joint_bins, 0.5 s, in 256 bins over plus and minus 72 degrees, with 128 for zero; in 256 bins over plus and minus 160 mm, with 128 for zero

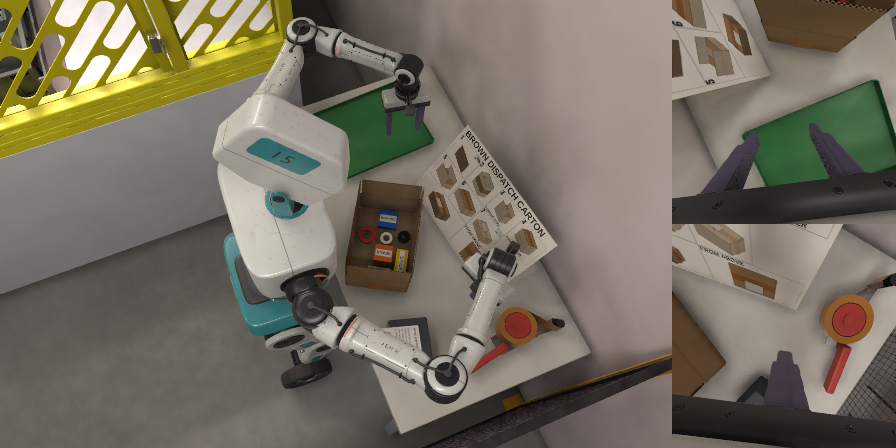R joints 98 52 -101 97 -86 85 24, 481 -279 168, 0 0 -100, 34 -94 0, 0. L joints 95 52 -92 97 95 -89 -54, 484 257 197, 1 -6 -100, -99 16 -2, 77. Torso joints 382. Base. Camera 3 -551 1664, 12 37 -92, 94 -33 -1

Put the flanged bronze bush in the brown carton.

128 128 128 128 128 128 128 0 120 134 126 104 121 133 62 134 128 128 128 128
